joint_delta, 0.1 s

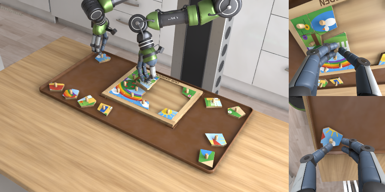R joints 30 -19 97 -22 -107 -36, 233 -352 67, 6 -2 -100, 99 11 6, 20, tips 0 -19 146, 12 19 146, -12 18 147. L joints -58 4 74 -29 -102 -53, 307 -54 66, -3 -4 -100, 35 94 -4, 2, tips 0 12 145, 12 -7 147, -12 -8 146. Torso joints 779. Base. Camera 1420 594 963, -68 -40 -61, -53 85 4

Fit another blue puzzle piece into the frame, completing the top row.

R524504467477510468501t500500500i500500500m500500500 L484520453518512532498t500499500i500502499m500501499 B500500500
